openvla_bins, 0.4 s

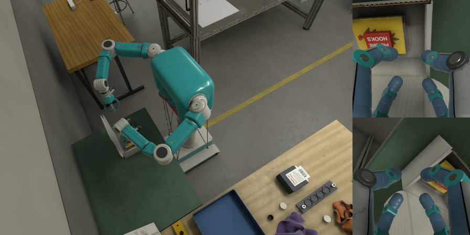R -439 -64 1512, 17 68 72, 42 61 -67, 35, tips 0 -25 123, 24 0 123, 0 24 123, -24 0 123. L -303 145 1392, 0 46 89, 94 30 -15, 37, tips 0 25 123, 30 0 123, 0 -25 123, -30 0 123. Base. Camera 1396, -9 -51 -86

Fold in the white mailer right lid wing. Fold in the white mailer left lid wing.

116 130 108 116 94 84 73 128 128 128 128 128 128 128 128 128 128 128 128 145 151 93 140 168 223 48 128 126 127 123 128 127 128 131 127 133 128 127 128 128 128
